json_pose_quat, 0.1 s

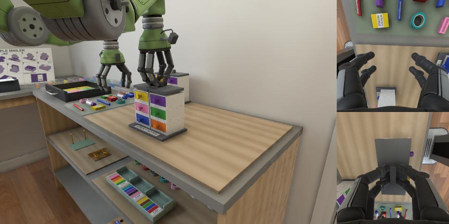R 422 -2 166, 5 0 -100, -100 0 -5, 9, tips 18 -12 146, 18 13 146, -18 13 146, -18 -13 146. L 440 289 110, 0 0 -100, 100 1 0, 82, tips 18 49 147, 18 -49 147, -18 -48 147, -18 49 147. Base. Camera 9 -479 275, 66 69 -32, 72 -70 -2
{"right": {"position": [0.422, -0.002, 0.166], "rotation": [0.016, -0.708, 0.706, -0.018], "gripper": 0.009, "thumb": [0.018, -0.012, 0.146], "index": [0.018, 0.013, 0.146], "middle": [-0.018, 0.013, 0.146], "ring": [-0.018, -0.013, 0.146]}, "left": {"position": [0.440, 0.289, 0.110], "rotation": [0.001, -0.704, -0.711, -0.002], "gripper": 0.082, "thumb": [0.018, 0.049, 0.147], "index": [0.018, -0.049, 0.147], "middle": [-0.018, -0.048, 0.147], "ring": [-0.018, 0.049, 0.147]}, "base": [0.000, 0.000, 0.000]}

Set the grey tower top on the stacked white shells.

{"right": {"position": [0.422, -0.002, 0.162], "rotation": [0.017, -0.708, 0.706, -0.018], "gripper": 0.000, "thumb": [0.018, -0.010, 0.145], "index": [0.018, 0.010, 0.145], "middle": [-0.018, 0.010, 0.145], "ring": [-0.018, -0.010, 0.145]}}
